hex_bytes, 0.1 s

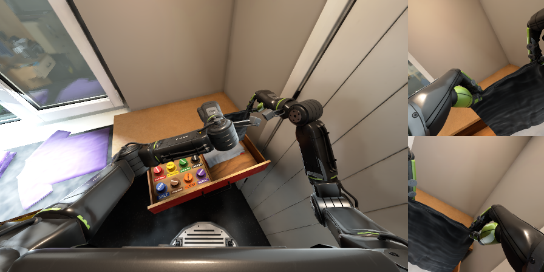R 201 376 470, -26 87 42, -24 -48 84, 0, tips 14 38 125, 25 48 125, 7 50 127, -10 43 56, -22 41 51. L 34 376 409, -1 87 50, 25 49 -84, 0, tips 16 -41 125, 26 -49 125, 6 -48 126, -10 -43 56, -22 -41 51. Base. Head 0 50. Camera 716, 0 77 64, 100 0 0

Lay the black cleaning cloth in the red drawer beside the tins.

7E37978277FF8217DCFFC80080080080080080080080080080080080080080080080B88F81C8017E37C9FFF800800800800800800800800800800800800800800800800800800800800
